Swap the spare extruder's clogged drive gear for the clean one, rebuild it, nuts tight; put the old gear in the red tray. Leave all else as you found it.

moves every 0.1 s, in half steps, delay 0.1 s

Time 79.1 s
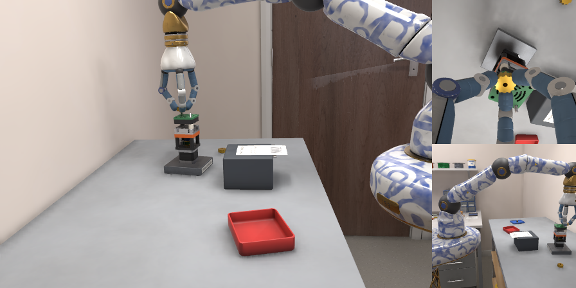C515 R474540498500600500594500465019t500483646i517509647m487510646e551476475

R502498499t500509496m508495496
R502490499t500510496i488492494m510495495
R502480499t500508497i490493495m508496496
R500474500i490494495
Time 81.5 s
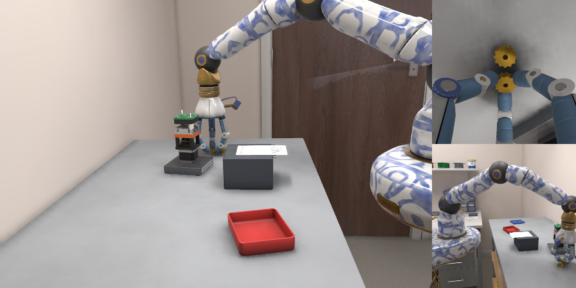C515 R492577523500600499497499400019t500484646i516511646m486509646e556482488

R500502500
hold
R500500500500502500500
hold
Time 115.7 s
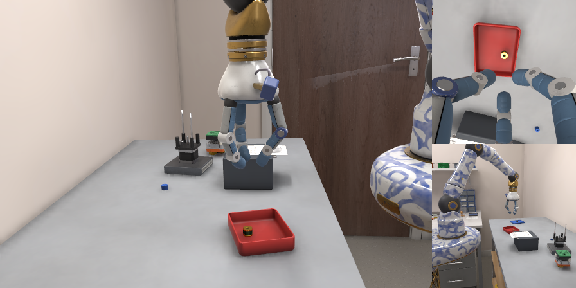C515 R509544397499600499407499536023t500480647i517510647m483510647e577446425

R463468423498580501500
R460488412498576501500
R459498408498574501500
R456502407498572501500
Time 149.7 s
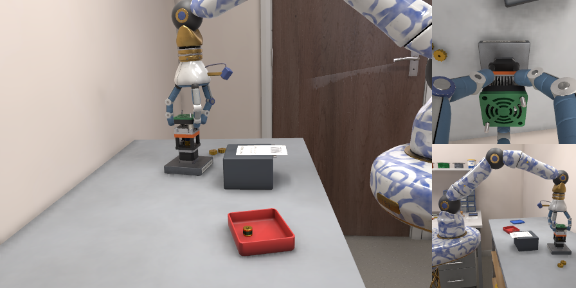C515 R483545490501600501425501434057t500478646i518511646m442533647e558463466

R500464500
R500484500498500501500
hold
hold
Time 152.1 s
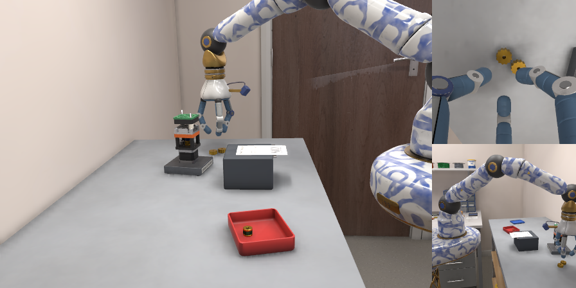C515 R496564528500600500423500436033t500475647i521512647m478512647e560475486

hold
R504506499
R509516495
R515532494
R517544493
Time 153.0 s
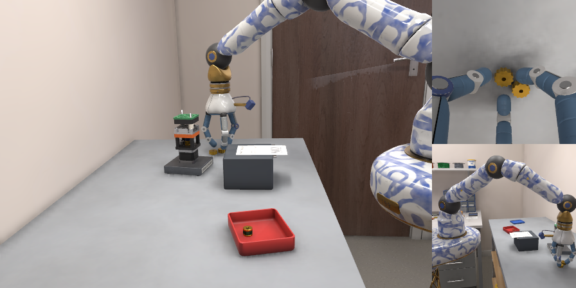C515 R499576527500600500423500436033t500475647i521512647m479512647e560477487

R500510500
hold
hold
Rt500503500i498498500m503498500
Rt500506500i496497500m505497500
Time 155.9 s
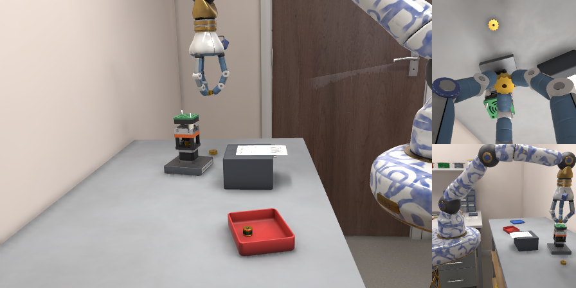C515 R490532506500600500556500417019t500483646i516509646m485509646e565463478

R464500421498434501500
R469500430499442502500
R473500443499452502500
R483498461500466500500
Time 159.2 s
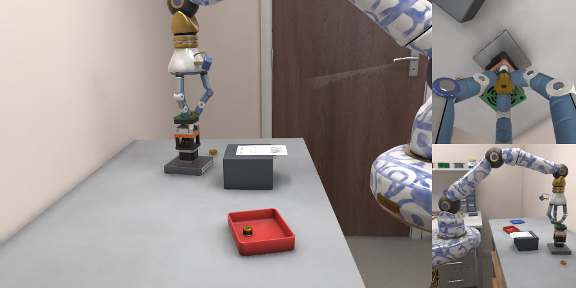C515 R480541486500600500401500516019t500482646i515508646m485509647e555463460

R499500498502618499500
R499500496502618499500i487494494m512490493
R499500498500618500500
R498500499499616498500
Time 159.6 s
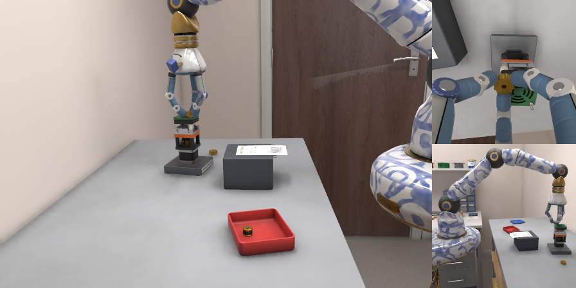C515 R481541485500600500449500586019t500483646i515509646m484508647e554463455

R498500499501616498500
R498500499502618499500
R499500498502618499500
R499500498500618500500i489492494m514491492
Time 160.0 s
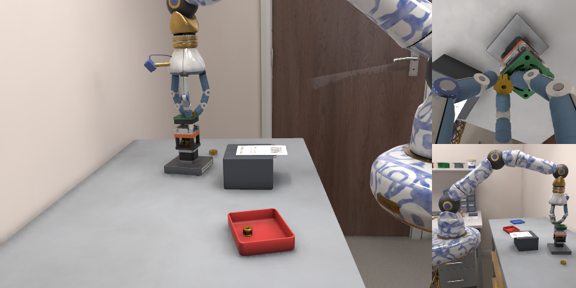C515 R480541486500600500533500594019t500483646i514509646m484508647e552464451

R499500498500618500500
R499500498502618499500
R498500499502616499500
R498500501500606500500
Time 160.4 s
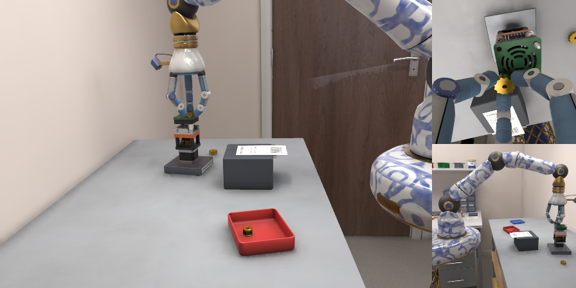C515 R480541486500600500593500536019t500483646i515509646m484509647e550466446

R500500500500594500500
R499500498500572500500
R499500498500550500500
R500500500499526498500
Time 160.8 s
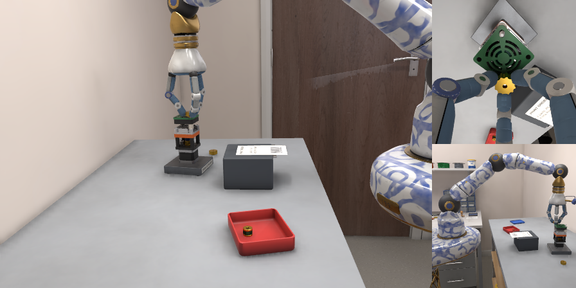C515 R480541486499600500599500485019t500483646i516508646m485509646e549466444

Ri486493493
hold
hold
Rt500505498i493496497m507495497
R499500498500498500500t500501500i500499500m501500500
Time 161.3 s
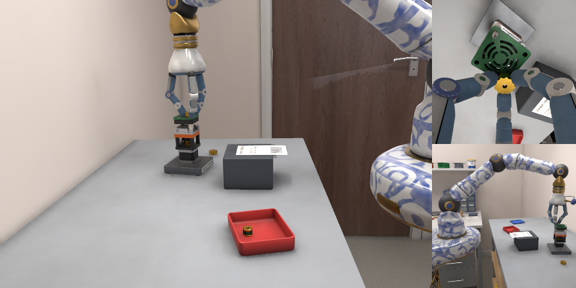C515 R480541486500600500598500478019t500483646i516509646m485509646e548467444

R499500498500494500500t500499500i501500500m499500500
R500500500500486500500t500499500i501501500m498500500
R500500500500468500500t500498499i501501499m498501499
R500500500501448502500t500497500i502501500m497501500
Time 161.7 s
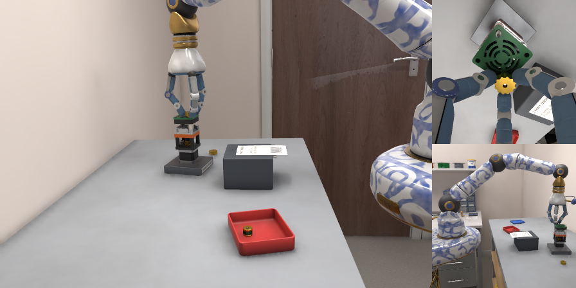C515 R480541485500600500600500490024t500481647i518510647m483510647e548467444

R500500500501426502500t500495500i504502500m496502500
R501500502500410500500
R501498502498398501500i502501500
R500498500498392501500t500499500i500501500m499501500
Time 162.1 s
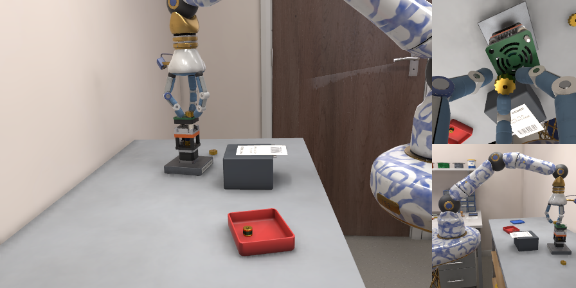C515 R480542485500600500586500551032t500476647i522512647m479512647e550465447

R502500499498390501500
R500500500500388500500
R501498502501388502500
R500498500499388502500
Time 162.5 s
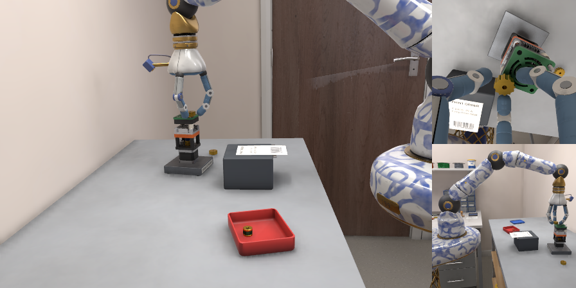C515 R480541485500600500521500598033t500476647i521513647m479512647e552464451

R502500499498388501500
R500500500498388501500
R500500500498388501500
R501498502500388500500
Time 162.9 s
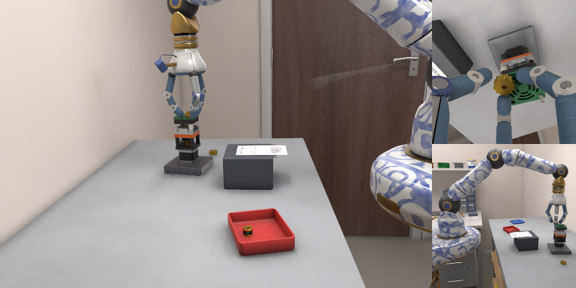C515 R480541485500600500442500581033t500476647i521513647m479512647e554463456

R500498500500390500500
R500500500498390501500
R500500500498388501500
R500500500499388502500
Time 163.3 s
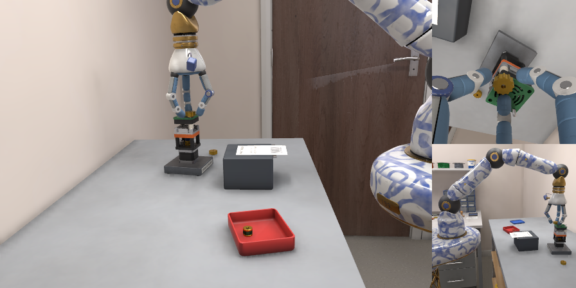C515 R480541486500600500403500523033t500476647i521513647m479512647e555463458

R502498499499388502500
R502498501498388501500
R500500500500388500500
R500500500501388502500
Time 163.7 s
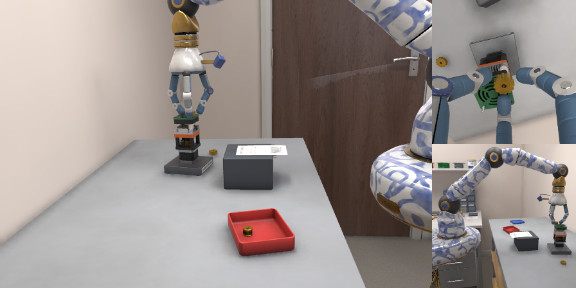C515 R480541486500600500424500435033t500476647i521513647m479512647e556463464

R502500499499388502500
R501498502498388501500e508506529
R500500500500388500500
R500500500501390502500
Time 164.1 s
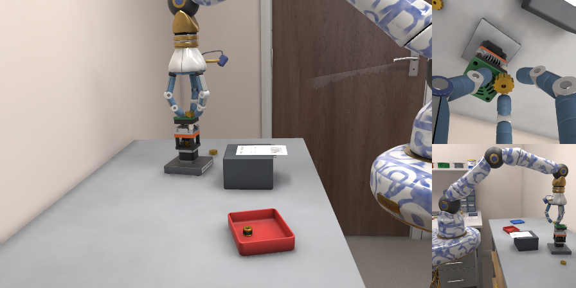C515 R480541486500600500487500401033t500476647i521513647m479512647e558464468

R502500499499398502500
R500500500498410501500
R500500500500432500500
R500500500500454500500
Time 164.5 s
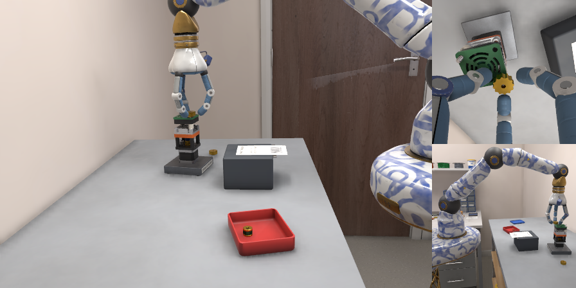C515 R480541485500600500558500419033t500476647i521513647m479512647e559465472

R500500500500476500500
R500500500
hold
hold
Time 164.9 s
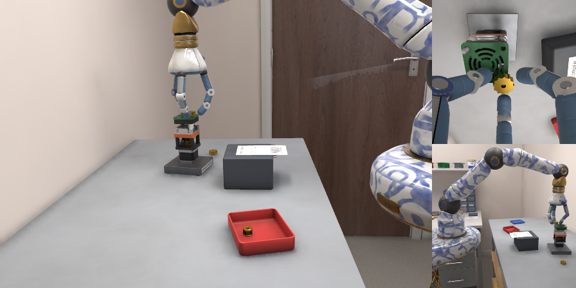C515 R481541486500600500567500426033t500476647i521513647m479512647e559465473

Rt500503500i497498500m502498500
Rt500505500i496497500m504497500
Rt500505500i495497500m504497500
R500498500500502500500t500505500i495497500m505498500
Rt500501500i495497500m505498500
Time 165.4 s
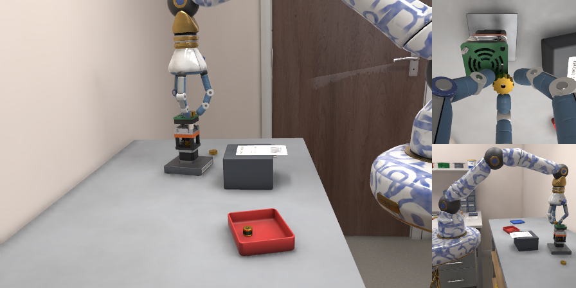C515 R481541486500600500567500425024t500480647i517510647m482510647e559465473

R500500500500504500500i495497500m501500500
R500500500500512500500t500504498i496498497m504497497
R500500500500524500500t500509497i491495495m509494495
R499500498500544500500t500509496i490495494m511493494
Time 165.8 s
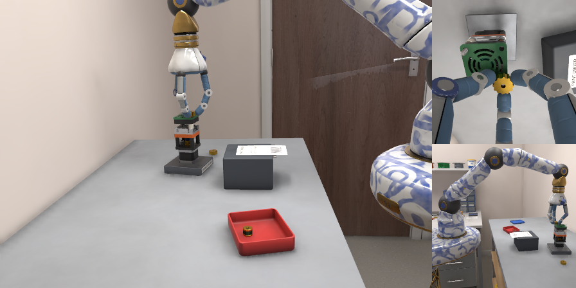C515 R481541486500600500561500421021t500481647i515508647m484510647e559465472

R500498500500560500500m510493495
R500498500500580500500m509493495
R500498500502596499500t500509496i489495494m510492494
R500498500501608498500t500510496i487494494m511491494
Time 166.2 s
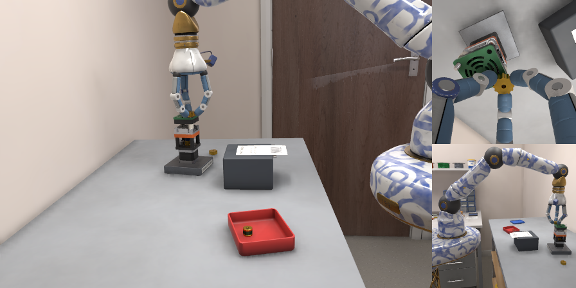C515 R481541486500600500516500401019t500482646i515508646m485510646e558464469

R500500500499616498500i486493493m513490493
R500498500499620498500t500511495
R500498500501622498500m512490493
R500500500501622498500i486494493
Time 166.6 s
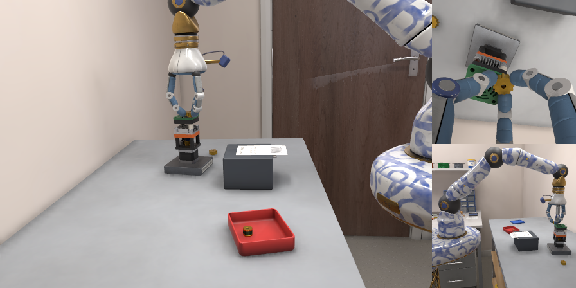C515 R481541485500600500445500417019t500482646i515508646m485510646e557463466

R500498500502620499500
R500498500502620499500
R500500500502620499500
R500500500499622498500
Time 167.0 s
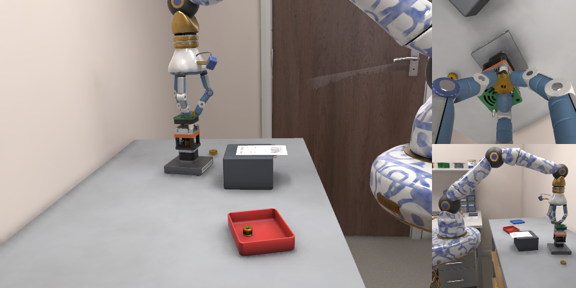C515 R481541485500600500400500491019t500482646i515508646m485510646e556463461

R500498500499622498500
R501498502501620498500
R502500499502620499500
R502500499502620499500m512489493
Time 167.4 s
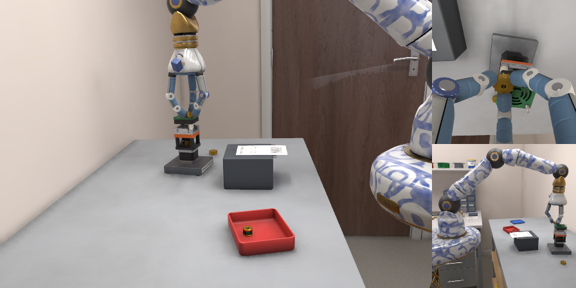C515 R480541486500600500439500579019t500482646i515508646m485510646e553463455

R502498499500620500500
R502498499500620500500
R502498499501620498500
R502500499501622498500e494506485
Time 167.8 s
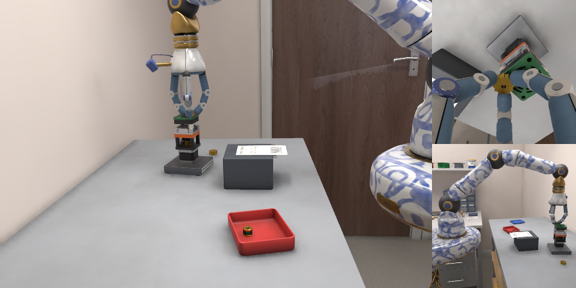C515 R480541486500600500523500597019t500482646i515508646m485509646e552464450

R502500499502620499500
R501498498500610500500
R501498498499596498500
R499498498500574500500
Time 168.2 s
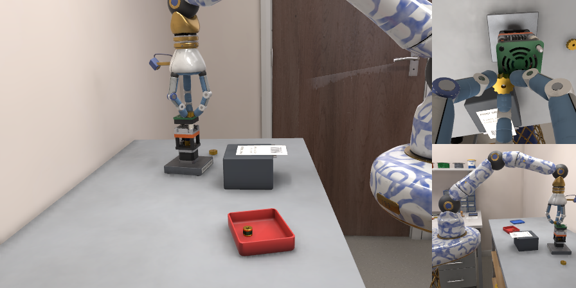C515 R481541486500600500584500555019t500482646i515508646m485509646e551465448

R499498498502550499500
R499498498500526500500t500509496i488496494m510490494
Rt500510496i486495493m511489493
R501498498500500500500t500511495i486494492
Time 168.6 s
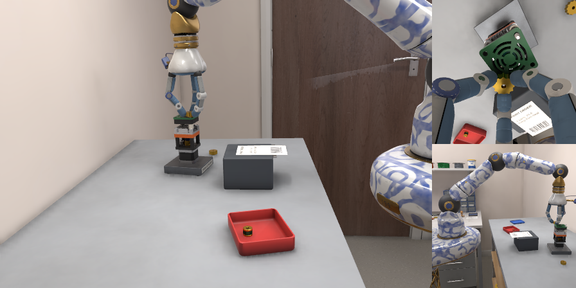C515 R481541486500600500599500517019t500482646i514509646m484509647e550466446

hold
Rt500508497i489495495m509492495
Rt500503499i496498499m503497499
R499498498500498500500t500499500i501500500m499500500
R499500498500492500500t500499500i501501500m499501500
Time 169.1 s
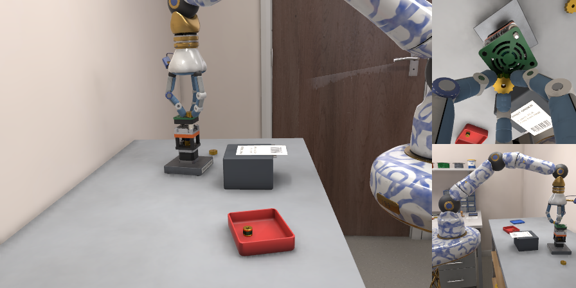C515 R481541486500600500599500517021t500481647i516509647m484509647e550466446

R499500498500484500500t500498499i501501499m498501499
R500500500500466500500t500498500i501501500m498501500
R500500500500446500500t500496500i504503499m496502500
R500500500500426500500t500496500i505502499
